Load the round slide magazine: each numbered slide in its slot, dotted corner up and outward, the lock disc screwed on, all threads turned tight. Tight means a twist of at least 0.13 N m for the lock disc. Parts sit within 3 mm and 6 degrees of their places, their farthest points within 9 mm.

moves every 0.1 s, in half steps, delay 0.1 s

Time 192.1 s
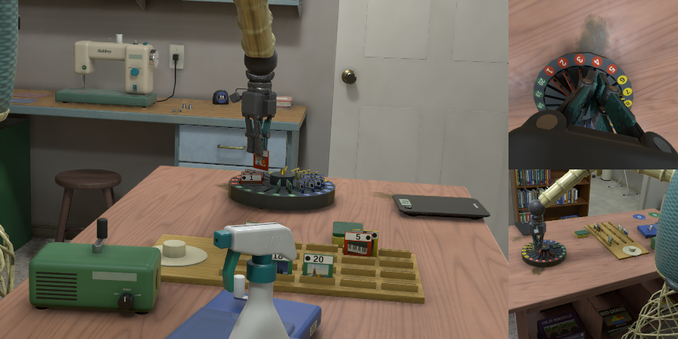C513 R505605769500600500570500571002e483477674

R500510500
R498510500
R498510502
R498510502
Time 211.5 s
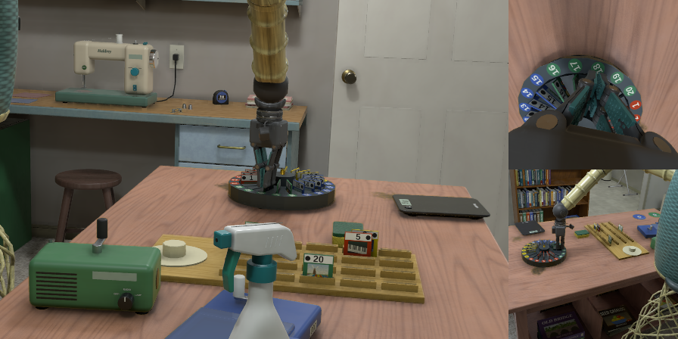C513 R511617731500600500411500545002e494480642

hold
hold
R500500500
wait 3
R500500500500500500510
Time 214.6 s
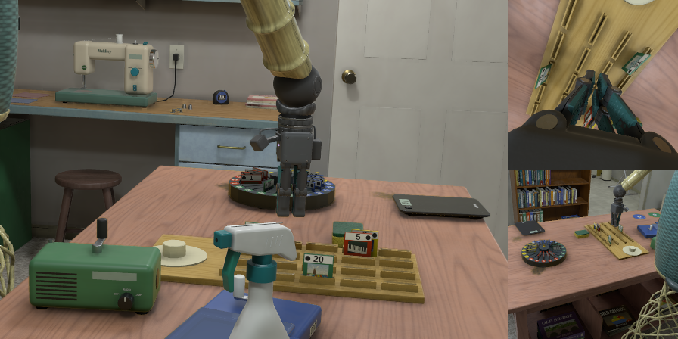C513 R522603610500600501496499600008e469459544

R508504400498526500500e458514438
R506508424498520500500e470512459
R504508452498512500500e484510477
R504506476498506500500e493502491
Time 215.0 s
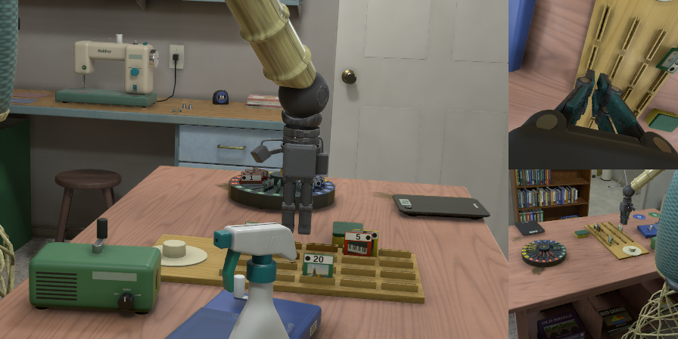C513 R523604593500600501512499599008e461462533

Re502504500
R500500500
hold
hold
R506500501
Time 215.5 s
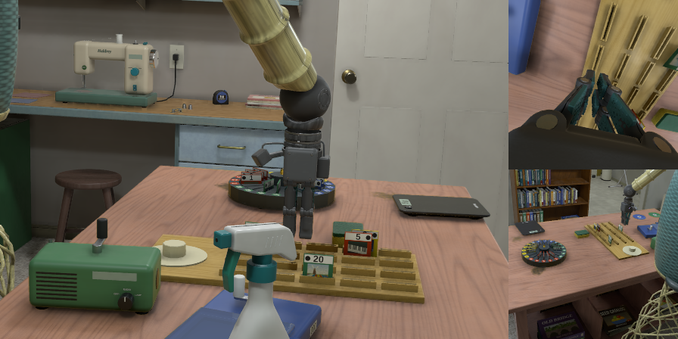C513 R523605591500600500513500599008e461462533

R514504498
R525512498
R527518498
R520524499
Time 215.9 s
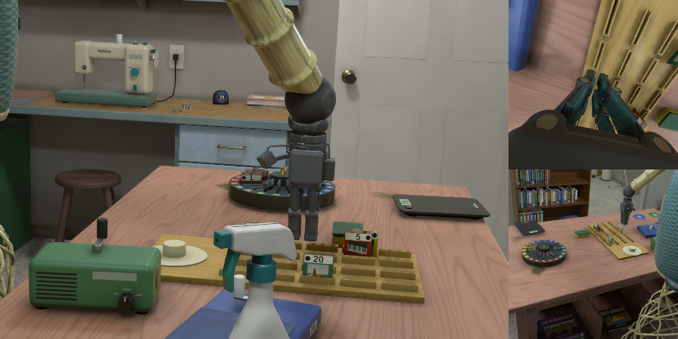C513 R527607591500600500513500599008e464464535

R508526499
R504526501
R500524502
R500522502
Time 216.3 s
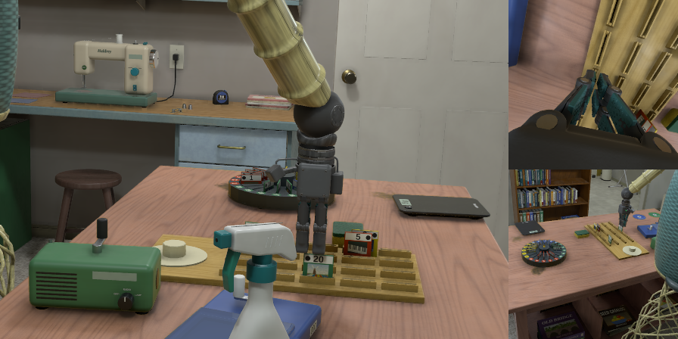C513 R530613591500600500513500599008e467467538

R500516500
R498508500
R498500500500502500492
hold
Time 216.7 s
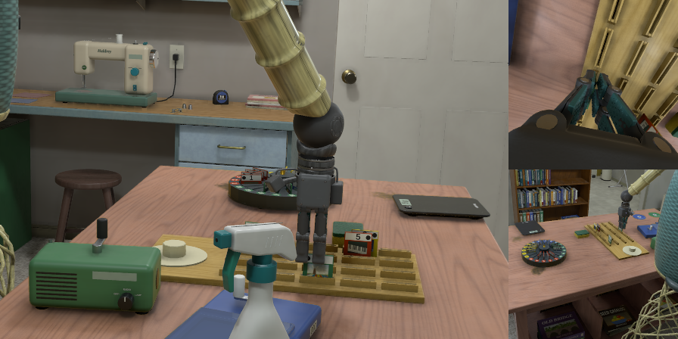C513 R529616590500600500513500599008e468468539

R500498502
hold
Re497502495
R498484500
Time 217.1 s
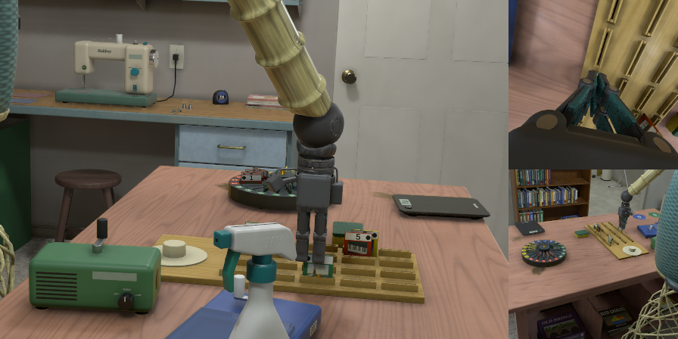C513 R530616591500600500513500599002e468468539

R498466502
R500434502e473472477
R498412510e466462474
R490412549500494500500e484452501
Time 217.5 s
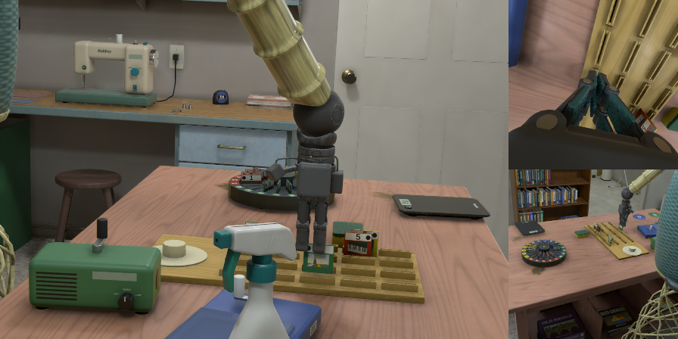C513 R530606591500600500513500599002e463463534

R481430590498490502500e512454536
R478454620498488502500e532458562
R476474632500486500500e544466578
R474486635500486500500e548474587
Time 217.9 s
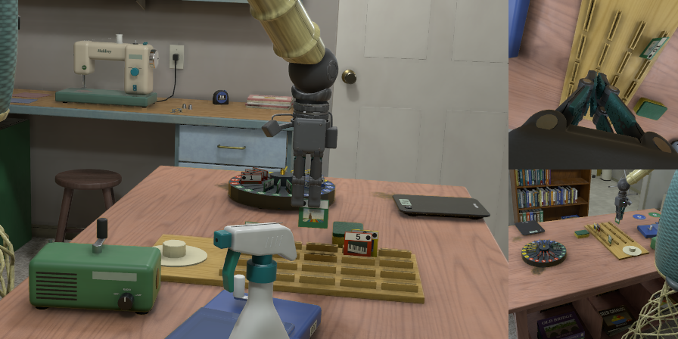C513 R526593611500600499506500600002e468453547

R472492633502486500500e548482591
R474500632502484500500e545486595
R476500630502484500500e543490598
R474500634502486500500e542496604
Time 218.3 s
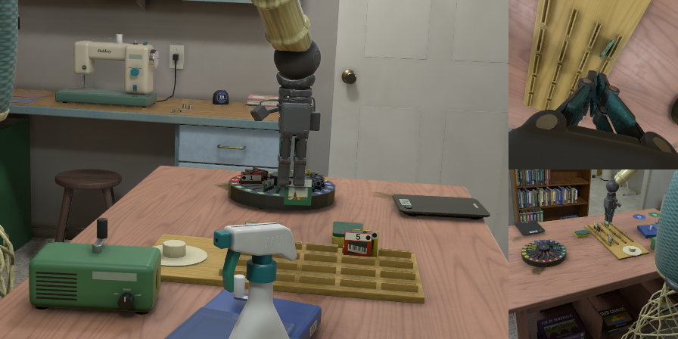C513 R520592640500600499494501600002e479449569

R474498634502486500500e536496603
R474498634502484500500e531500605
R476498634502484500500e527502604
R476500630500486500500e523506603
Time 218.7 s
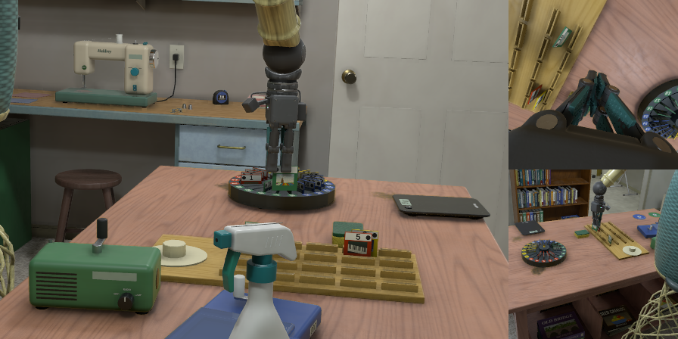C513 R514592669500600499483501599002e486449592

R474500632500486500500e519510605
R474498634502484498500e515514608
R476498632502486498500e509514603
R476502632502486500500e507520605
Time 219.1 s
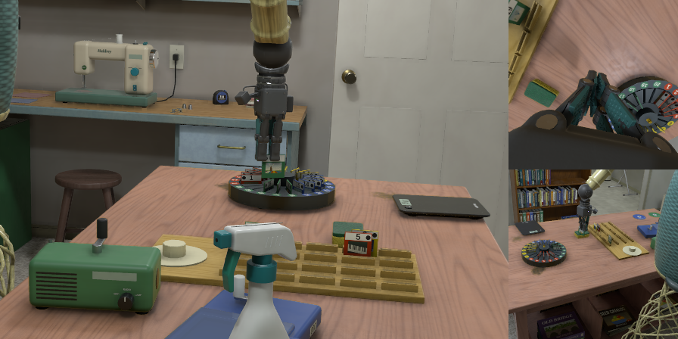C513 R509592698500600499472501596002e490452616

R476504630502484500500e503524604
R474510632502484498500e499530605
R475516626500486498500e495534603
R480528608500488500500e495542592
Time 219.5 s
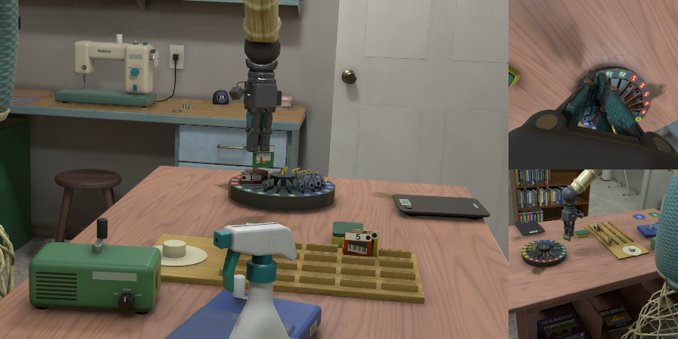C513 R503594727500600499461501592002e490458640

R486540585502488500500e496544574
R492542547502492498500e501542545
R498534514502496498500e504528515
R500518498e502510502
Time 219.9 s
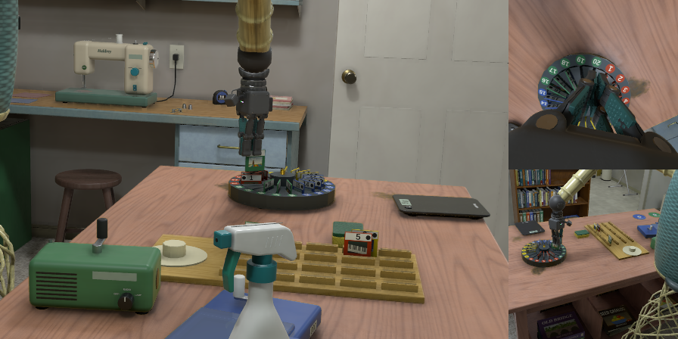C513 R501602742500600499454501589002e489467651

Re500502500
R500500498
hold
hold
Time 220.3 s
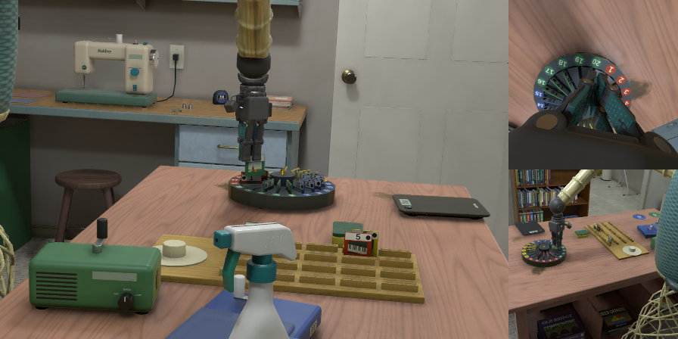C513 R501603742500600500454500589002e489467651

hold
R500500498
R500500498
hold
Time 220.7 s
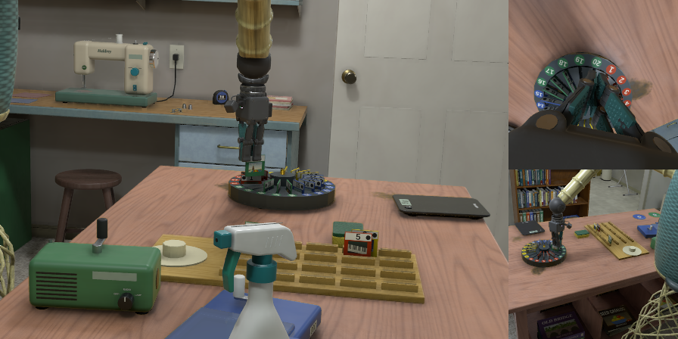C513 R501603742500600500454500589002e489467651

hold
hold
R500502500
R500508500
R498510500
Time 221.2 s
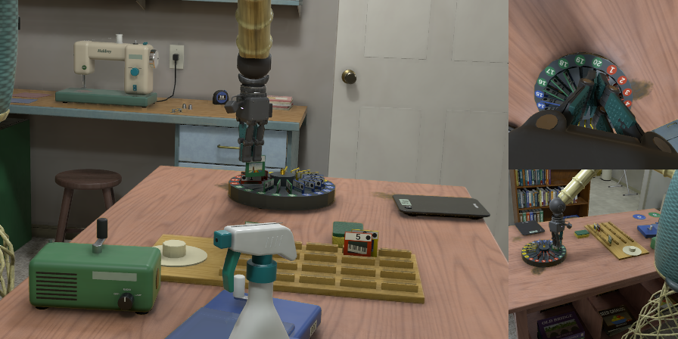C513 R501604742500600500454500589002e489468651

R498510500
R500510500
R500510500
R500510502
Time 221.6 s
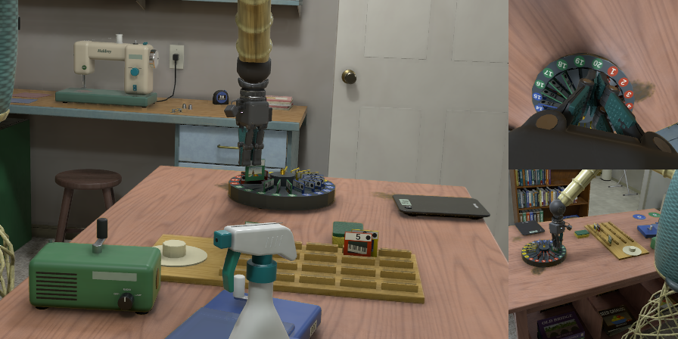C513 R501607741500600500454500589002e490469652

R500510502
R498510500
R498510500
R500512500
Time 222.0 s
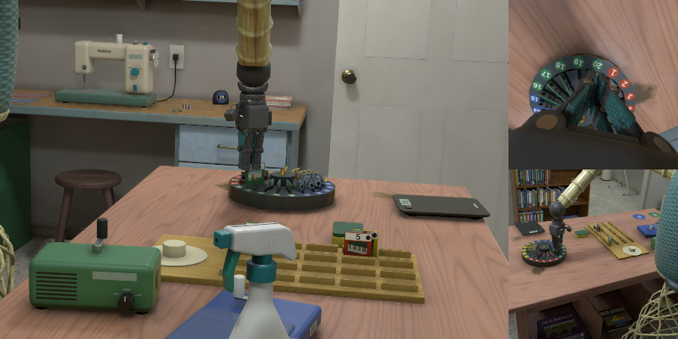C513 R500609742500600500454500589002e490470653

R500512500
R500512500
R500510500
R500510500
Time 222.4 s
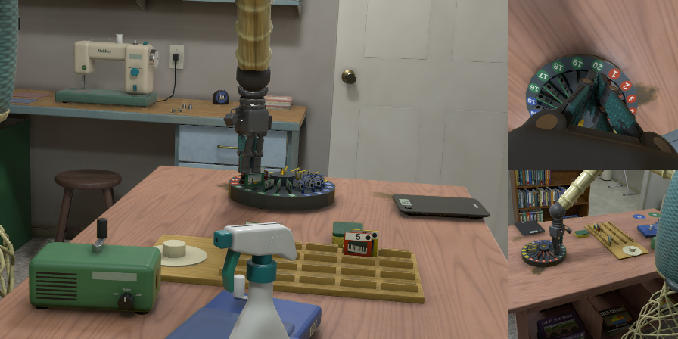C513 R501612742500600500454500589002e490472653

R500510500
R500512500
R500510500
R500510498
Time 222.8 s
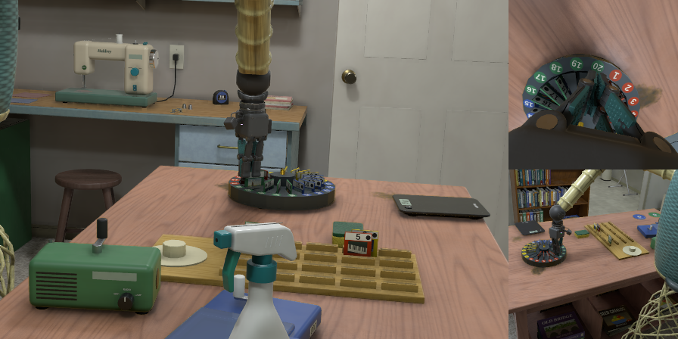C513 R501614742500600500454500589002e490474654

R500510498
R500512500
R500512500
R500510500e502510500
